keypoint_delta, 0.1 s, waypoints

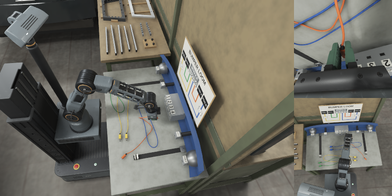R 73 1013 576, 19 98 -1, 6 0 100, 12. Base. Camera 1092, 2 81 58, 100 -3 0

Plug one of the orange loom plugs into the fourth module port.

R555518523491502519480503494 B500500500
